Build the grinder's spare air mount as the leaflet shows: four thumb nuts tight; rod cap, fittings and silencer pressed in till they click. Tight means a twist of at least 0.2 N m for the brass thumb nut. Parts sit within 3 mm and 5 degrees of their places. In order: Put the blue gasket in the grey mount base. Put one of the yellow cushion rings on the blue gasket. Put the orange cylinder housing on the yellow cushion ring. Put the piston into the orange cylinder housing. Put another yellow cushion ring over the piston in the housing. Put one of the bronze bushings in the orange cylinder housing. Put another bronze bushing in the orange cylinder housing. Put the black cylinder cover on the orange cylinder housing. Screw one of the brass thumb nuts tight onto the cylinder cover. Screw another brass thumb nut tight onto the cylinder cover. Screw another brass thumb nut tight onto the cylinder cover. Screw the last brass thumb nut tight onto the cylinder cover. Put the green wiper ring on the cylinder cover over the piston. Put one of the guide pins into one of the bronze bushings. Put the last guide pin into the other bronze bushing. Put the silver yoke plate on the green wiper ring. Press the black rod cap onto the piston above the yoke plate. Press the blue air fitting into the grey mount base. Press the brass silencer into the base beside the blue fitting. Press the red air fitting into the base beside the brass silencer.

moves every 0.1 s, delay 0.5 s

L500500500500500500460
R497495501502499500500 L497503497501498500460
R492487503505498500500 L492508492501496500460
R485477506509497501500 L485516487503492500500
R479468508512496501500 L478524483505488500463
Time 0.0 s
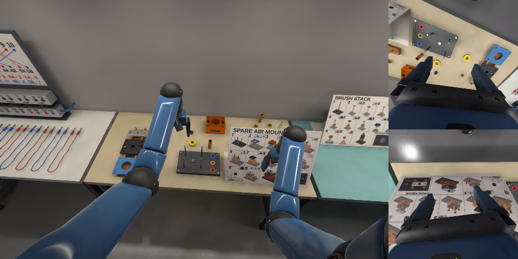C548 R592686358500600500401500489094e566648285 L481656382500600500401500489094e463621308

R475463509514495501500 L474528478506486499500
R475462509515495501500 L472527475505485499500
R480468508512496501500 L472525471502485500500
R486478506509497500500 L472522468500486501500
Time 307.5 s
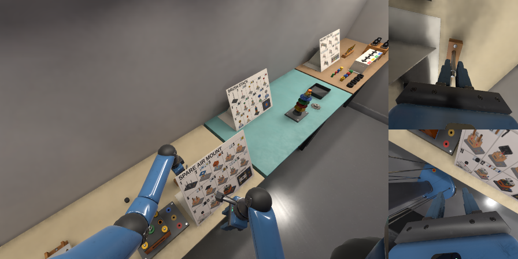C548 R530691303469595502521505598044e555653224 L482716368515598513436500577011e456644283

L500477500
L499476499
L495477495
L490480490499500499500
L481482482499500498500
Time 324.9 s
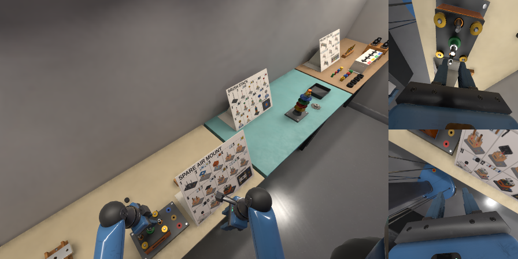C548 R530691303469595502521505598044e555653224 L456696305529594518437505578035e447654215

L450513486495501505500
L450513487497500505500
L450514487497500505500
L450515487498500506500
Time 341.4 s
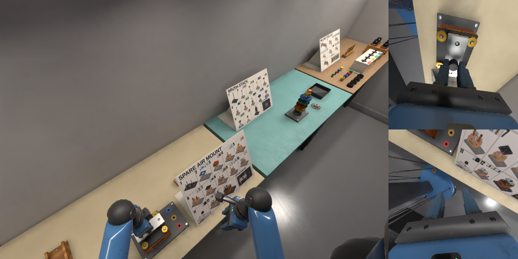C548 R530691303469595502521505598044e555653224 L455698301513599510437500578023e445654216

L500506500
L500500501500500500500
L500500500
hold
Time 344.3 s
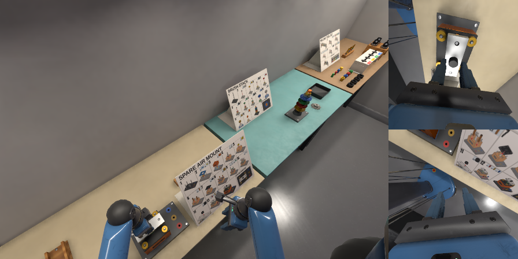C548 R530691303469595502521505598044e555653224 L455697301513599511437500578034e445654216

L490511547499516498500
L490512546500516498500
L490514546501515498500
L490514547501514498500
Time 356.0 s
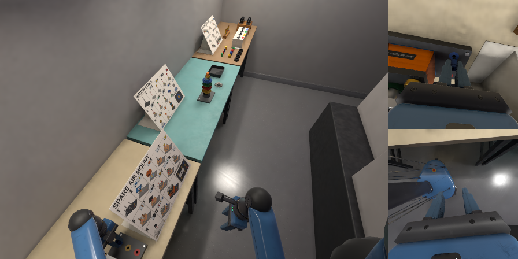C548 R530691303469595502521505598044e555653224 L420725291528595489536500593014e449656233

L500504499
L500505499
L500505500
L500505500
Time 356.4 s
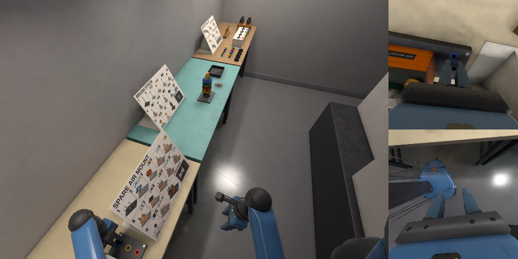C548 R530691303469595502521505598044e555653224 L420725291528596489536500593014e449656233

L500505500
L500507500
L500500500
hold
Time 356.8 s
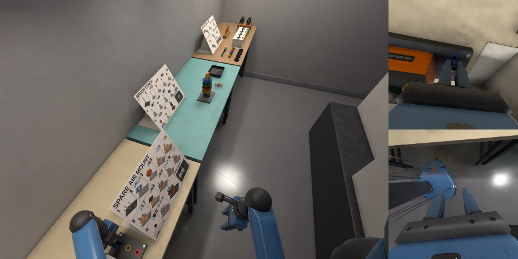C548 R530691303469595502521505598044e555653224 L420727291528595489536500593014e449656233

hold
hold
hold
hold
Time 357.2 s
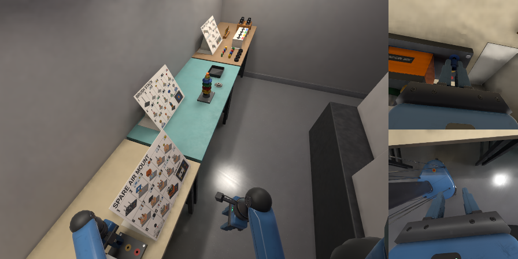C547 R530691303469595502521505598044e554653225 L420727291528596489536500593014e448656234

hold
L500501501
L500501502
L499501502
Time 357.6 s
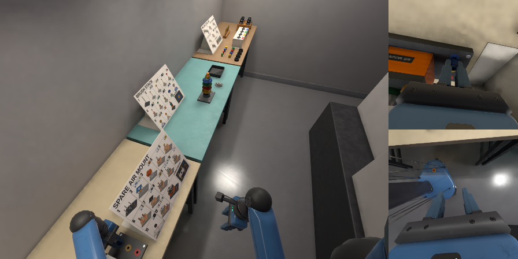C548 R530691303469595502521505598044e555653224 L420727291528595489536500593014e449656233

L498501501
L498501500
L499500498
L500500497
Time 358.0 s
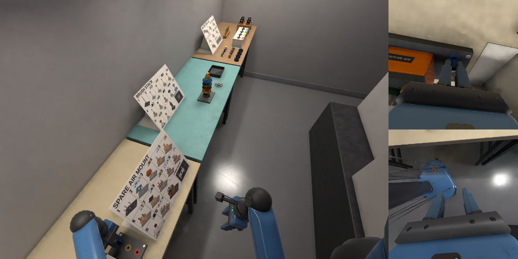C548 R530691303469595502521505598044e555653224 L420727291528595489536500593014e449656233

L502501497
L503502497
L503502498
L503502499
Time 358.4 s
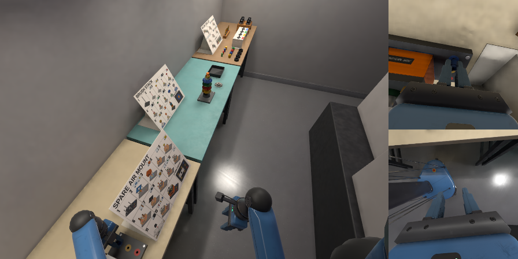C548 R530691303469595502521505598044e555653224 L420728291528596489536500593014e449656233

L503502500
L503502501
L502501501
L501500500
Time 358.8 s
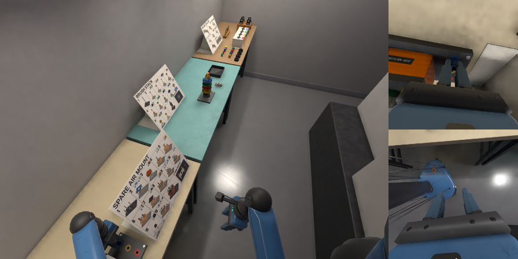C548 R530691303469595502521505598044e555653224 L420728291527596490536499593014e449656232

L501501499
L501501498
hold
L501500499
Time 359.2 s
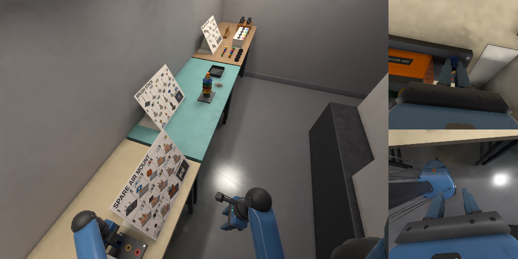C548 R530691303469595502521505598044e555653224 L420728291527596489536500593014e449656233

hold
hold
L501501499
L501503499
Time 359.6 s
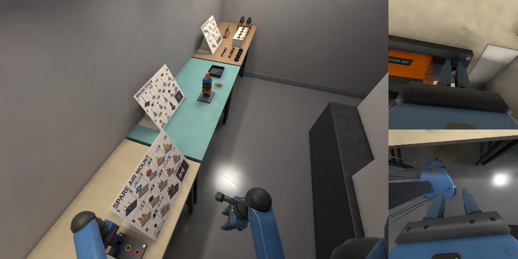C548 R530691303469595502521505598044e555653224 L420729291527596490536500593014e449656233

L501504499
L501504499
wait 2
L502501499
L502499499
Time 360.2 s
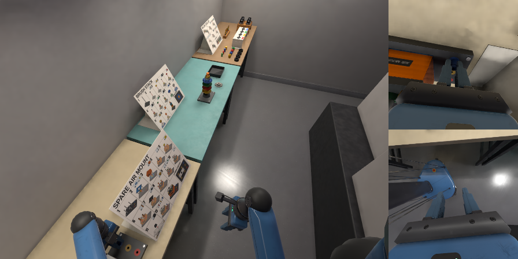C548 R530691303469595502521505598044e555653224 L420729291527596490536500593014e449656233

hold
hold
hold
L501499499500500500514
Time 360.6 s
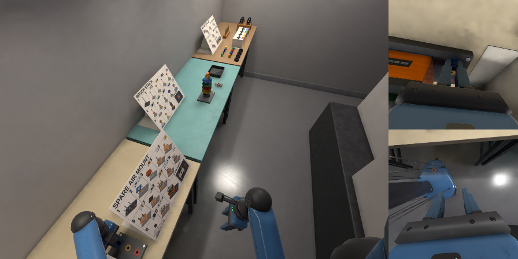C548 R530691303469595502521505598044e555653224 L420729291527596490536500593014e448656233

hold
L502499499500500499500
hold
hold
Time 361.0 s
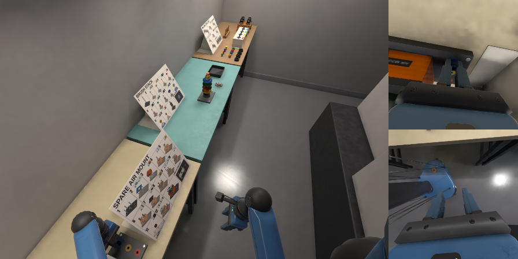C548 R530691303469595502521505598044e555653224 L420729291527596489536500593014e449656233

hold
hold
L501499499
hold
hold
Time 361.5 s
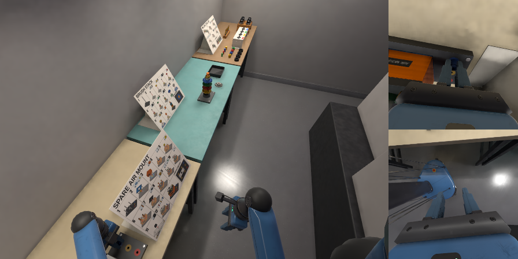C548 R530691303469595502521505598044e555653224 L420729291527596489536500593014e449656233

hold
hold
hold
hold
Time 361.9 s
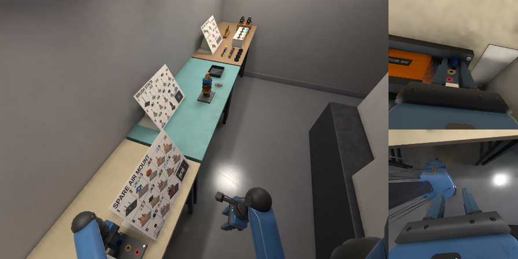C548 R530691303469595502521505598044e555653224 L420729291528596489536500593028e449656233

hold
L499490500
L498481500
L494480502500498499500
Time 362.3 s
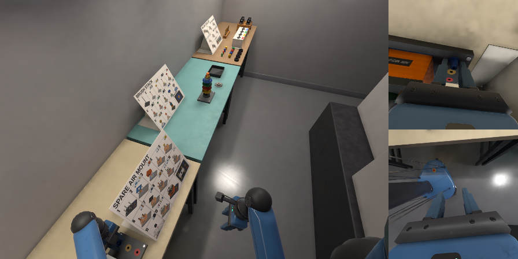C548 R530691303469595502521505598044e555653224 L420729291528595489536500593028e449656233

L488483506500496497506
L477488515498494495500
L469492526495491493500
L470493538493490493500
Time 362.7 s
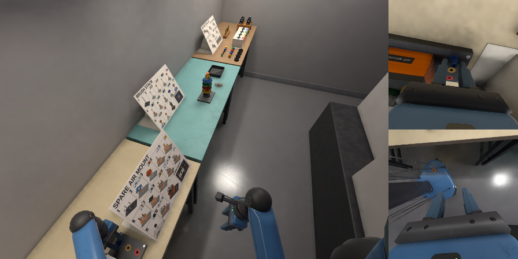C548 R530691303469595502521505598044e555653224 L420726291528596490536500593028e449656233

L476494545492490495500
L486495550492491498500
L495495551492491501500
L504495552493492504500
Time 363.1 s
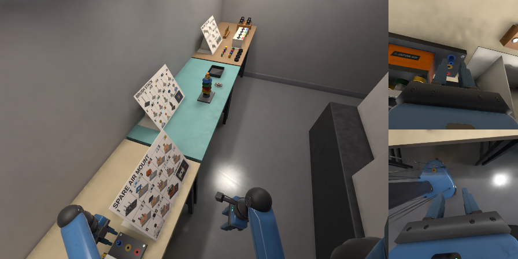C547 R530691303469595502521505598044e554653225 L412720296534594490529500596029e445657238

L509496552495493506500
L513496551497494508500
L516497550499494510500
L520499550502493512500
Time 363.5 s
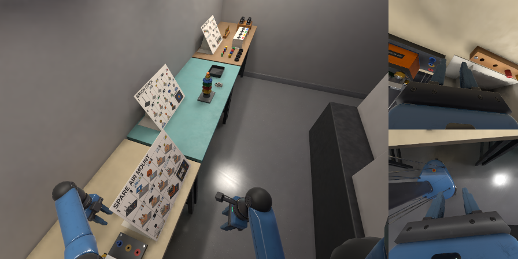C548 R530691303469595502521505598044e555653224 L404718316541590484514510598034e429652259

L522500549504493513500
L523501546507493515500
L523503542510494516500
L518507531510495513500
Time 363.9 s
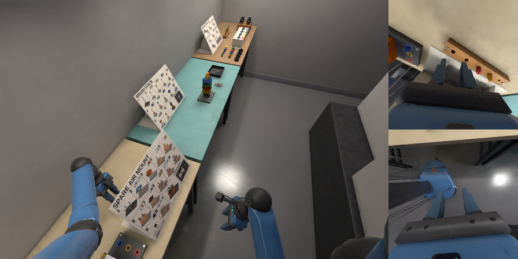C548 R530691303469595502521505598044e555653224 L408716339534592481503519598034e423644279

L511509519508497509500
L505507509
L501503502502500501500
L499500500
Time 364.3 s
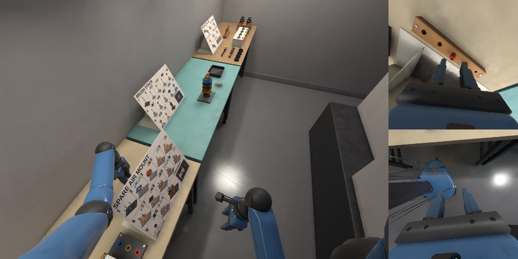C548 R530691303469595502521505598044e555653224 L418716360515598491489511599034e429638290

hold
L500500500
L500506499
L500512500500499500500
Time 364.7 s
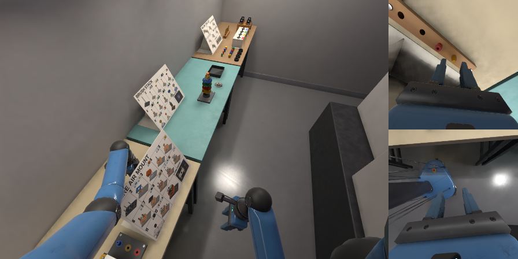C548 R530691303469595502521505598044e555653224 L423719368504600500484500599034e435638292

L500514500
L499514500
L499514500
L500511500
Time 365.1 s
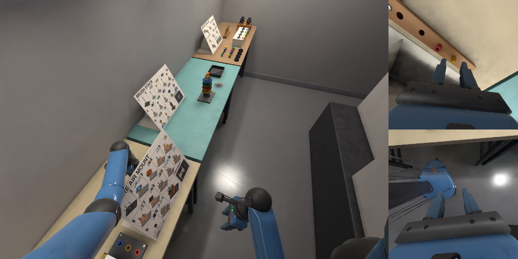C548 R530691303469595502521505598044e555653224 L423720368504600501484500599034e435638292

hold
L500501500
L500500500
L500500500500500500466
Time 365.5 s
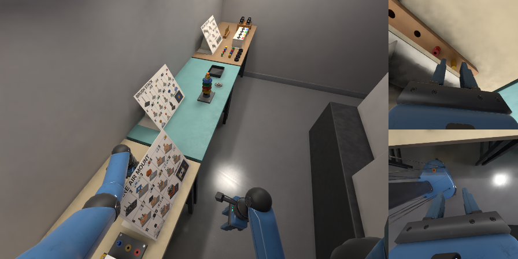C548 R530691303469595502521505598044e555653224 L422726368504600501484500599034e434636295

hold
hold
hold
hold
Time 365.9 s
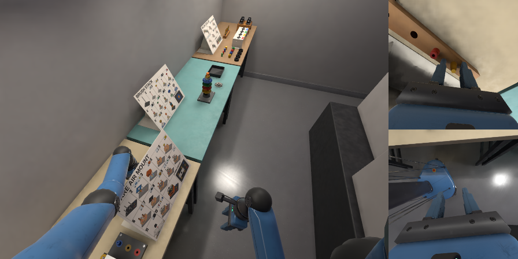C548 R530691303469595502521505598044e555653224 L422729368504600501484500599034e434634297

hold
hold
hold
hold
hold
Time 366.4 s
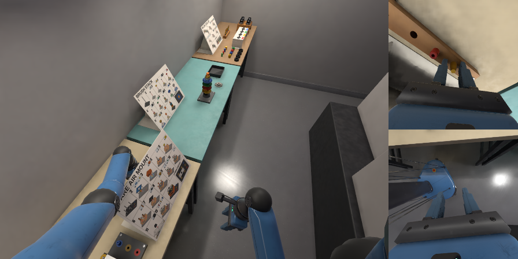C548 R530691303469595502521505598044e555653224 L422729368504600501484500599021e434633297

L500490500
L499480499
L497470496500498499500
L493463492500495498500
L487459484500491498500
L483459476500487498500
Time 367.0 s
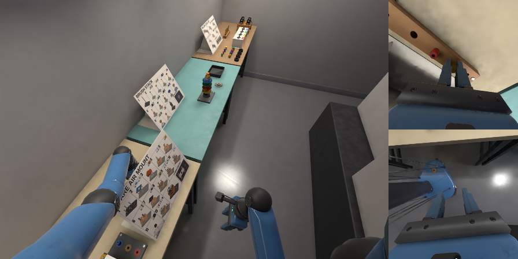C548 R530691303469595502521505598044e555653224 L422728368504600501484500599014e434634297

L482462470501485498500
L482465466501484499500
L483467462500484501500
L484470459500483502500
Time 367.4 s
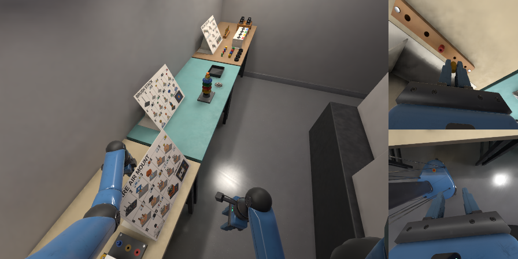C548 R530691303469595502521505598044e555653224 L420714365506600502478499598014e434640289

L487474457500482504500
L489477454501482505500
L492480452501482506500
L496483450501481507500
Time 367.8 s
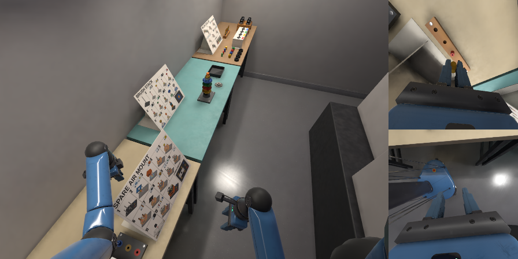C548 R530691303469595502521505598044e555653224 L412697351507600506457498590014e434648275

L501488449502480508500
L505493448502480508500
L511499449503480507500
L517506452503479505500
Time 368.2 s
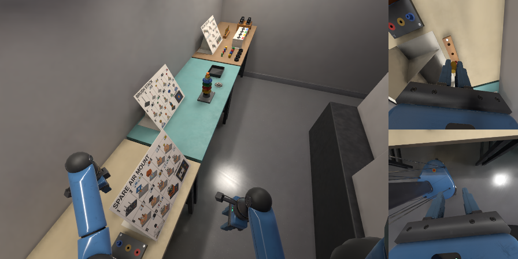C548 R530691303469595502521505598044e555653224 L407686332499600508435493575014e436653260

L522516457503478502500
L526525464503478498500
L527534473502480494500
L526541481501481490500
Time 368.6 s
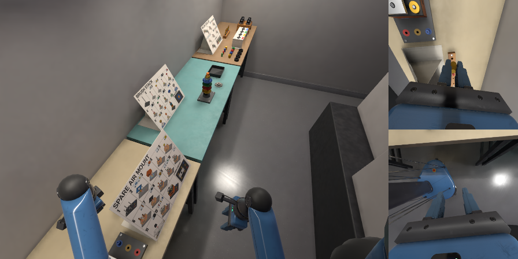C548 R530691303469595502521505598044e555653224 L408681310485598510417482552014e444657240

L524547489500484488500
L520549495500487489500
L514548499500490491500
L509545500500494493500
